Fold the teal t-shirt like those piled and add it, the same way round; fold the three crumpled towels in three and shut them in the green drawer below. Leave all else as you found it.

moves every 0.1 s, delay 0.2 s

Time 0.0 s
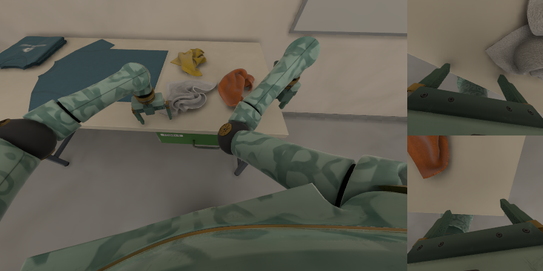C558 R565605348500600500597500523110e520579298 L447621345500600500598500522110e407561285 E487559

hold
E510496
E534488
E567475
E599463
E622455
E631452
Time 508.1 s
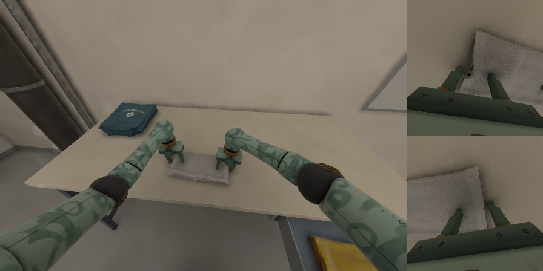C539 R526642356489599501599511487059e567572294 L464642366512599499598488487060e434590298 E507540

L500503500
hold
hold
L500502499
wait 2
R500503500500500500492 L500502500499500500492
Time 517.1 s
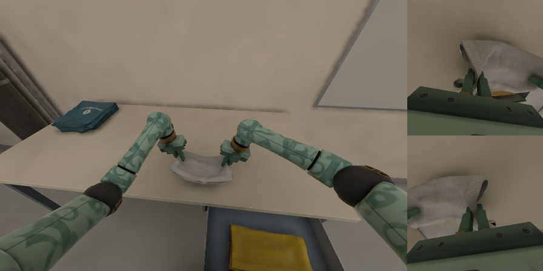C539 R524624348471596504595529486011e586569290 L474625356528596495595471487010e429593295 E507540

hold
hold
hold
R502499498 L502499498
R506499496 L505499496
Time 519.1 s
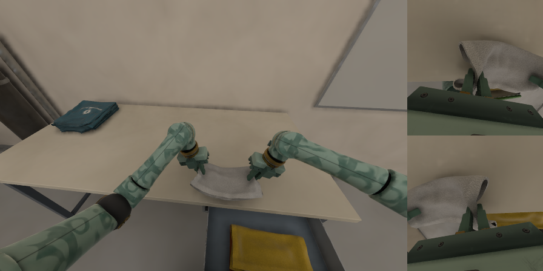C539 R549623328471595504594530486011e612568273 L499624335529596496595470487010e437599289 E507540

R519500477 L518500477e510507492
R518500476 L519500476e509506493
R518500475 L519500476e508504494
R518500476 L518500475e508504493
R518500476500500500500 L518500475e509505493
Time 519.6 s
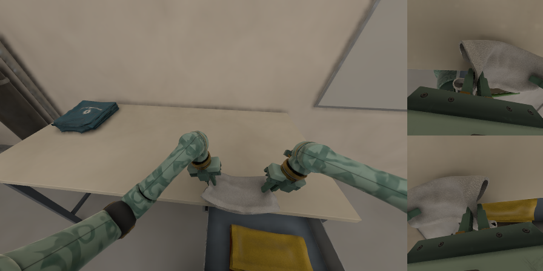C539 R560623315471595504594530486011e623565260 L509624323529595496595470486010e441602286 E507540

R518500476 L517500476e510505493
R517501476 L516501477
R516500477 L517501477
R516500477 L516501477
R516501477 L516500477
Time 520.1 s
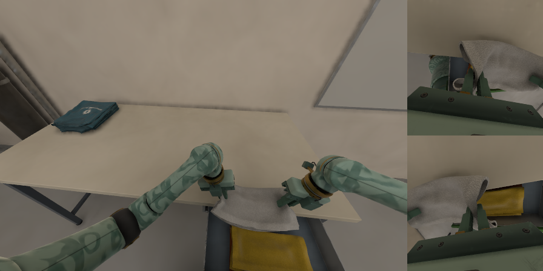C539 R568623304471595505594530486011e630561246 L518624311530595496594470487010e446605282 E507540

R516502478 L516501478
R516503478 L516503478e513504489
R516505478 L516506478e513505487
R517510477 L516510478e512506485
R517515477 L516515477
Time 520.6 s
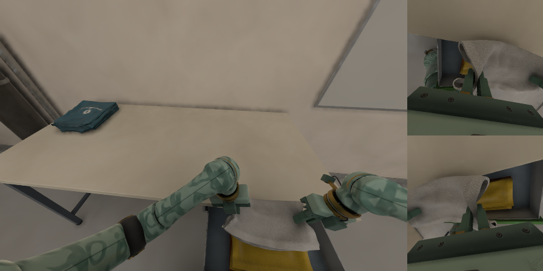C539 R577624292471595504594530486011e635555233 L527625299530595496594470487010e451607277 E507540

R515518479 L514519478
R513521482 L513521481500500500500
R510522486 L510522487
R507521490 L507521491
R504520494500500499500 L504520494500500500500
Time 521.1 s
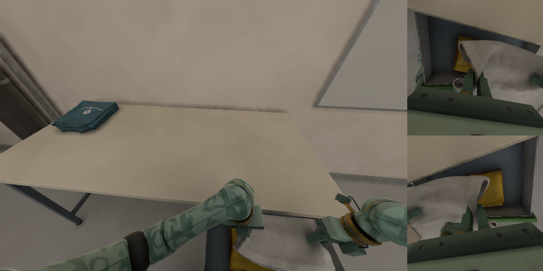C539 R586634280470595504594530486011e637549223 L536635287529596496595470487010e456610269 E507540

R503520497 L503520496500500501500
R502519498500500499500 L502519498
R501518498 L501518499
R501515498500500499500 L500516499
R500513499 L499514499500500501500
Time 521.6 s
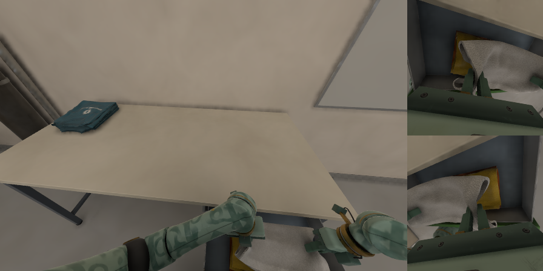C539 R588646277471596504595529486011e636553223 L538647284528596496595471486010e456612265 E507540

R500511500 L499510500
R500508500 L500507500
R500504499500501499500 L500504499
hold
hold
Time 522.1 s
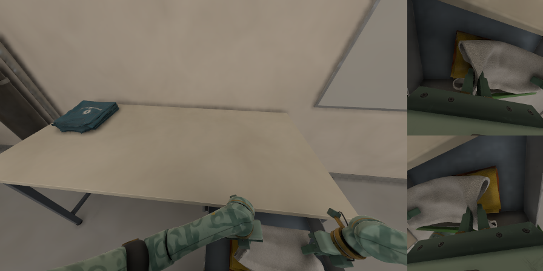C539 R588652277472596504595528486011e635557225 L538653284528596496595472486010e455612265 E507540

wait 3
R500502499 L499502499
R500505498 L499506498
R500510497 L499510497501500501500
R500513497 L500513497
R500514497500499499500 L500514498
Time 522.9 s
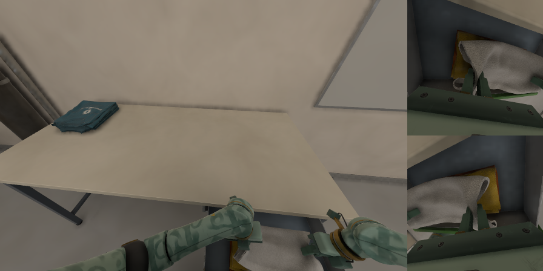C539 R588653276473596504595527486011e635557225 L538654283527596496595472486010e455613264 E507540

R500514498 L499515499
R500514500500500499500 L499515500500500501500
R500515501 L500514500
R500515501500500499500 L500514502
R500514502 L500515503
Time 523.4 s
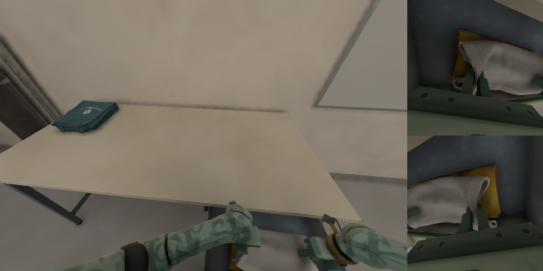C539 R588661275474596504595527487011e634562227 L538662283526596496595474486010e454613263 E507540

R501514503500500499500 L500514503501500501500
R500514503500500499500 L500513504
R500511503 L500510503500500501492
R500507503500500499500 L500507502
hold
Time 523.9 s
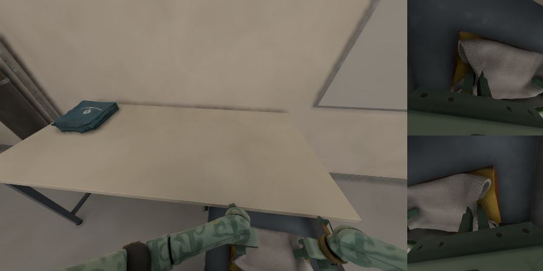C539 R589669276474597503596526487011e632568230 L538670284525597497596475486010e456613264 E507540

L500501501
hold
hold
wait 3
R501500500500501499511 L498500499500499501513
R503499499500501498500 L497499499501499502500
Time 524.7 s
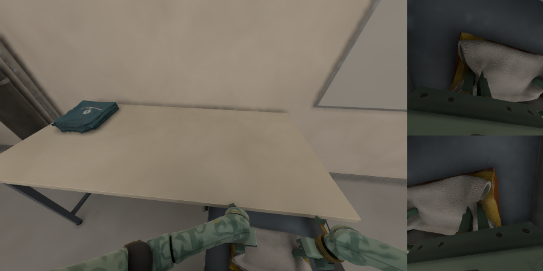C539 R589671277475597503596525487011e631569231 L538672285524597496596475486009e456612264 E507540

R503499499500501497500 L497499500501500502500
R503499499 L497499500500500502500
R502499500500500499500
hold
hold
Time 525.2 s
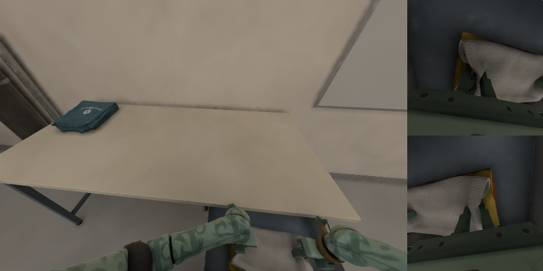C539 R590671277478598504596522486022e632569230 L537672285522598497597478486022e456612264 E507540

hold
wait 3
R504499498499500496540 L495499500500500503540
R508498498499500493540 L490498501501501507540
R510497498499500492534 L488497501501501508528
R510497498498500493500 L490497501501500507500
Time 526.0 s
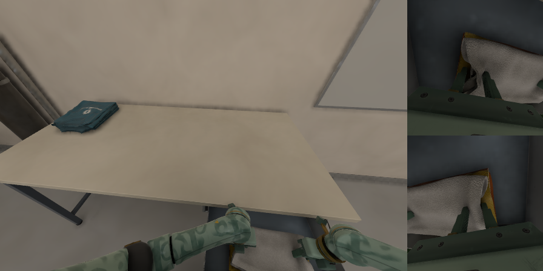C539 R591670277482598503597518486045e632568230 L535672285518598497597481486052e456612264 E507540

R507498499499500495500 L494498500501500505500
L498499500
hold
hold
hold
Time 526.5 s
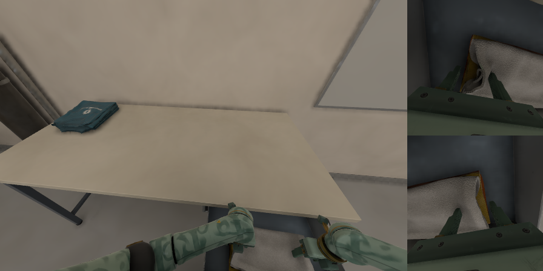C539 R595670276491600501598509485064e632568231 L532671285510600499598490485065e458612264 E507540

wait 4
L499499500
R500495499 L499495500e498499503
R500490499 L499491500
R501484500 L499485500
R501480500 L498480500
R503477500 L496477500
R503476499 L495476500
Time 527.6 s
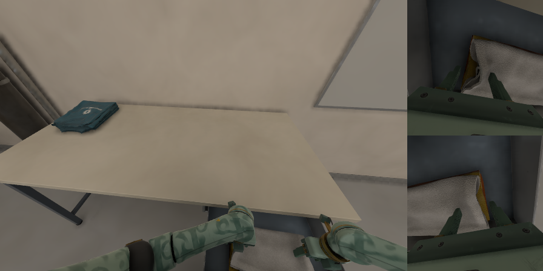C539 R595666276491600502598510485064e633565230 L532667285510600499598490485065e457612264 E507540

R505477500502500499500 L494475501
R507478500504499498500 L492476501
R510479499505499498500 L489477503
R512480498506500497500 L485477505e494501501
R515481498506500497500 L482477506
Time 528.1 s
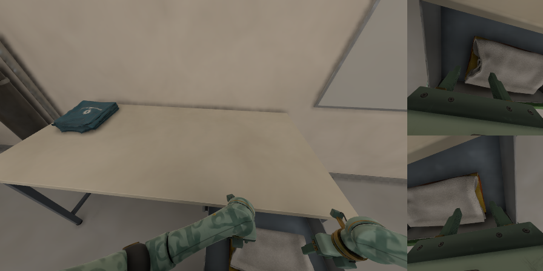C539 R597655276492600504599509486064e635557225 L529655286510599499598490486065e456613263 E507540

R518481497506500497500 L479478508
R522482496506500497500 L475479509e487501505
R524484495506500496500 L473479510e477496520
R523486495506499497500 L472481511e469489533
R522488495505499497500 L473483511e465484538
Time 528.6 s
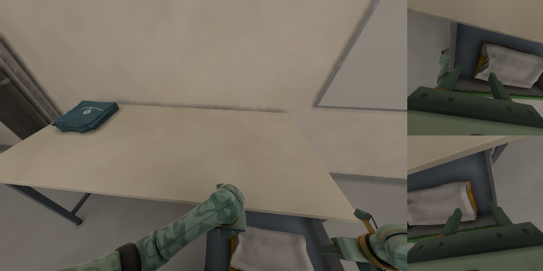C539 R607643275498599516599504487064e637544217 L518641290510599499598490486065e451614264 E507540

R518491496504500498500 L478487508e470483533
R513494497503500499500 L484491505e478485525
R508497498 L492496503e488491514
hold
hold
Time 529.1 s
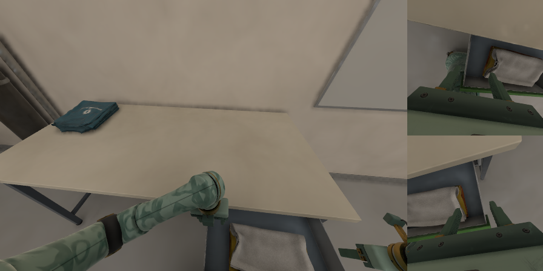C539 R617637272502597524599501488064e636535210 L506633295510599500598490486065e436607280 E507540

hold
R499500498501500499492 L502501499500500500492
R499500496502500499500 L505502498499500499500e502499501
R499500493503501500500 L509504496499500498492e503499501
R499499492504500500492 L511505496500500498500e505501499
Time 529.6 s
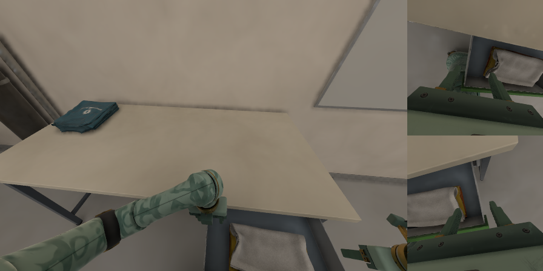C539 R618637272503597525599500488062e636534209 L506633295510600499598490486057e435606281 E507540

R498499490505500499500 L513506496500499498492
R498500489506500499492 L515507495500499497500
R497500487506500499500 L517509494500500496492
R497500486507500499492 L519510494499500496500
R497500485508500499500e495499481 L520512494499499496492
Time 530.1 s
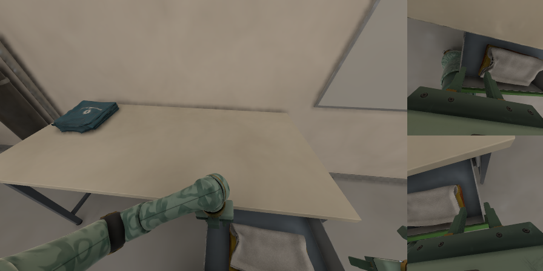C539 R617637267504594533599500488040e635531206 L512637293513599498598486487041e438607279 E507540

R496501483509500499492 L522513494500499495500
R496501482509500499500 L523515493500499495492
R495501481510500499492 L524516493500500495500
R495502482510500498500 L524517493500500497492
R493503482510500498493 L524517494500500498500
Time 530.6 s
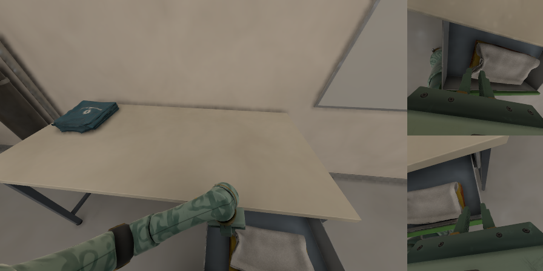C539 R615638259506588547599500488024e632530196 L524644290521598497597479488017e445610273 E507540

R492505481510500498500e483514466 L524518494500500499497
R492507480509500498497e496506492 L523520494
R491508481509500498500e519499536 L520520495
R487509484510500499497e530507564 L516520497
R482511486510500501500e525526568 L510518499
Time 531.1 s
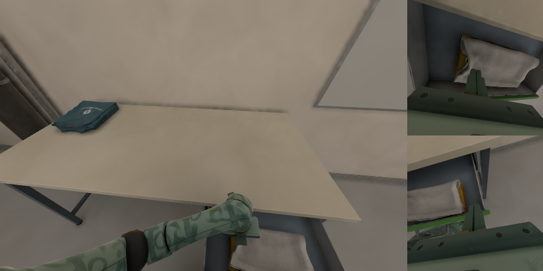C539 R612640249510578562599498487001e626536182 L537654286524597496596476488000e455611270 E507540

R482514485509500501500 L504517499
R482517484508500499500 L501516499
R481519487507500499500e497554537 L500514499
R482519491504500499500e493544519 L498510500
R485517495502501499500e492532507 L495506500
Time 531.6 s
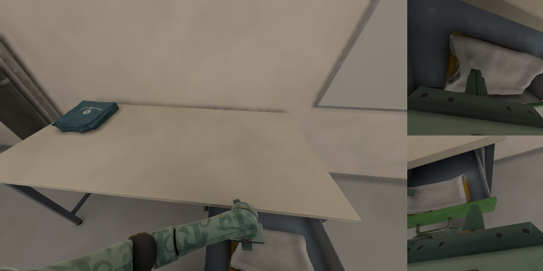C539 R603647240510566575599500488000e636551213 L542664285524597497596476488000e459610268 E507540

R488515497e493523502 L489504501
R489514498e494518499 L486503502
R490513500500500500500e494516498 L485502502
R491513500e494514497 L485502502
R491513501e494513496 L485502501
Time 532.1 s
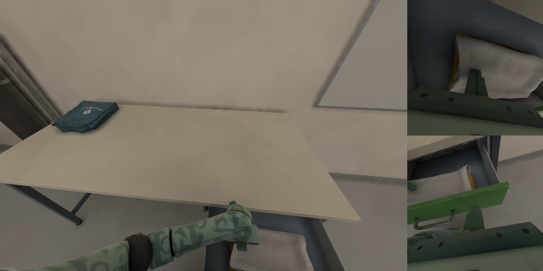C539 R595656237510562578599500487000e632568218 L538668285524597497596475488000e455611268 E507540

R491513502e494513496 L486502501
R493513503e495511498 L487502502
R494511504e495510498 L490500502
R495510504e496508499 L492496501500500502500
R496509503e496507498 L494491501500500503500
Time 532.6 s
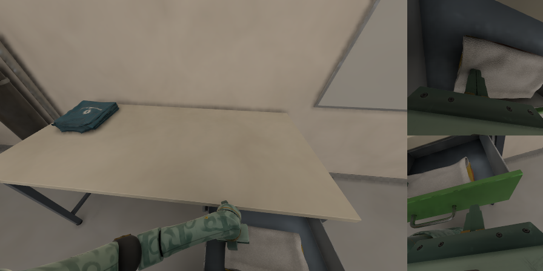C539 R591663238510562578599500487000e629576216 L531669286524597497596475488000e448613268 E507540

R497507503e497505498 L495487501500500503500
R497505502e498503498 L495483501501500503500
R498504502 L494481502501500504500
R499502502 L492479503500500504500
R500501502 L491478503500500503500
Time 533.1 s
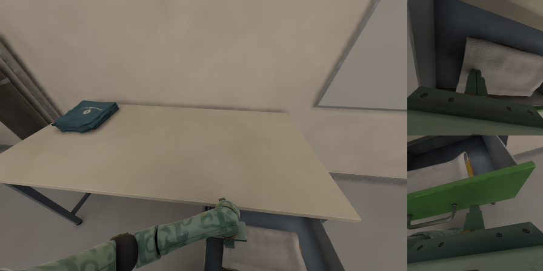C539 R589668240510562578599500487000e627579215 L527663287520598497597480488000e446612268 E507540

R500501501 L489477504500500503500
R500501501 L489478504500500503500
L489479504500500503500
R500500501 L490480504500500503500
L491481504500500503500
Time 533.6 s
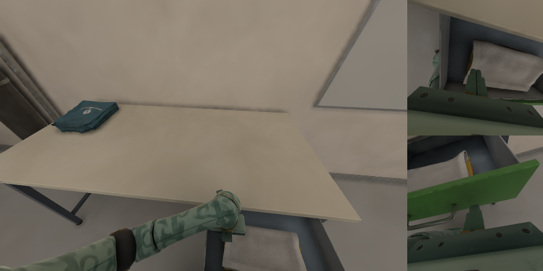C539 R589669241510562578599500487000e626580215 L522653289515599498598485488000e445611271 E507540

L492483504
L492485503500500502500
L493488503
L495491502
hold
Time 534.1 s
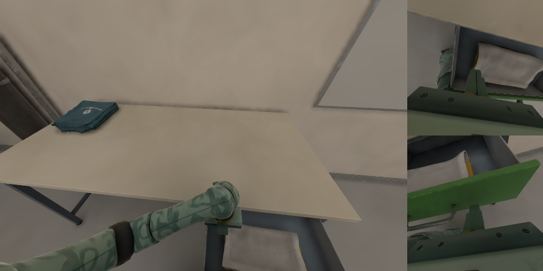C539 R589669241510562578599500487000e626580215 L517642291511599498599489488000e444609275 E507540

L499498500
hold
L500500500
R499500501 L500500500
R500500503 L498499501
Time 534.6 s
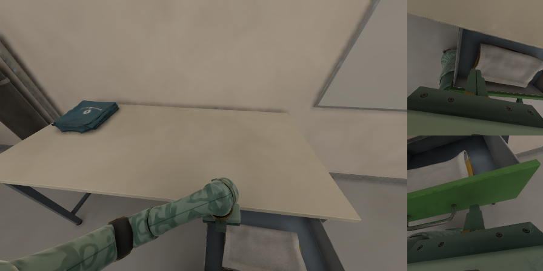C539 R589669241510562578599500487000e626580215 L515639292510599498599490488000e443608277 E507540

R500500505 L496498502
R501499507 L494497502500500501500
R501499509 L493497503
R501500510 L491496504
R501500512 L489495505
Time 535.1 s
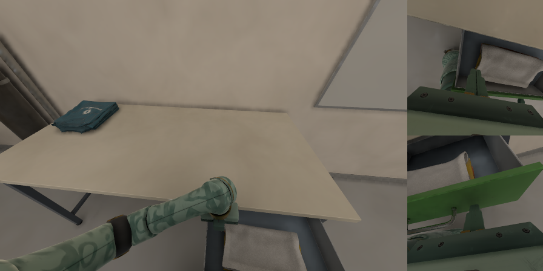C539 R589669243510562578599500487000e627579216 L514639293509600498599490488000e442608278 E507540

R502499515 L488494506501500501500e487491513
R502499517 L486494507e485490515
R503499522 L484494508500500501500e486492511
R503500525 L483493508499500501500
R503499526 L483492509500500501500e483488512
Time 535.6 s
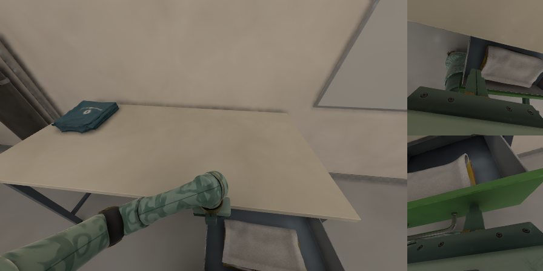C539 R590669251510563577599500487000e628578219 L507636296508600499599492488000e436605283 E507540

R503499526501500500500 L482493509500500501500e481485515
R503499526 L482492509500500502500e482486512
R504499526 L482492509e485490508
R504499526 L482492509500500501500
R504499526 L482493510500500501500
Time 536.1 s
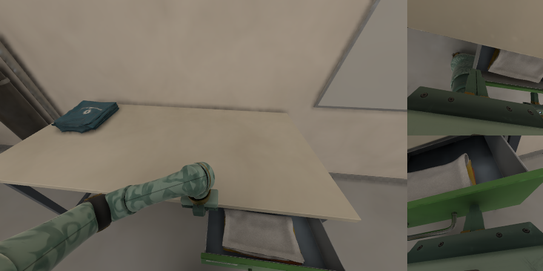C539 R591669263510563577599500487000e628577222 L498632301506600499599494488000e427599289 E507540

R503499526501500500500 L482492509500500501500
R503499526e500499511 L482492509500500502500
R504499526e499499512 L482492509
R504499526 L482493509
R504499526 L482493509500500501500
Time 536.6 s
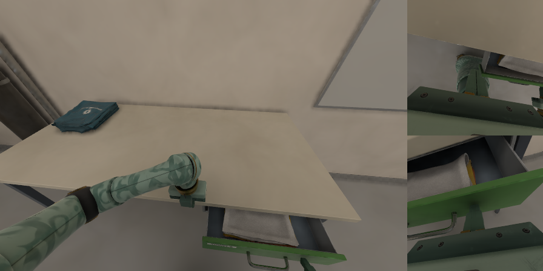C539 R593669275510563577599500488000e629576227 L488627306504600500599496487000e418594292 E507540

R503499526 L482492509
R503499525 L483492510500500502500e488493501
R503499525 L483493509
R503499523 L484494508
R503499521 L485494507500500501500
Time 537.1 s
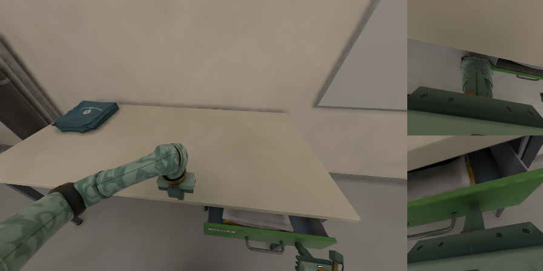C539 R594669286510563577599500487000e628576231 L479624310502600500599498487000e411589292 E507540

R503499519 L487494506
R503499517 L489495506
R502499515 L491496505500500501500
R502499513e499500508 L492497504
R502499511501499500500 L494497503
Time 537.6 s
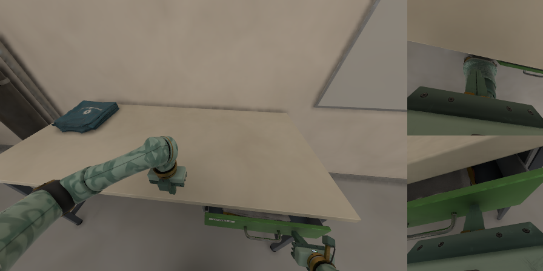C539 R595669296510563577599500487000e628576234 L471621314501600500599499487000e405585292 E507540

R502499509 L495498503
hold
R501499504
hold
hold
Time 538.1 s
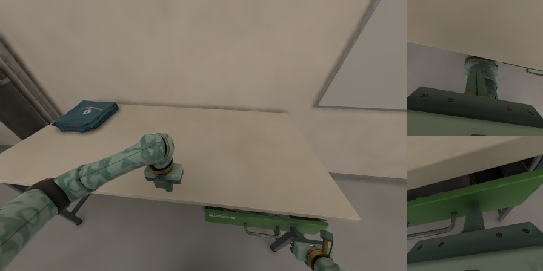C539 R595669299509563577599500488000e628576237 L468619315500600500599500487000e403584292 E507540

L500499500
hold
R501499504
R501499505
R501499506
R501499506
R501499506
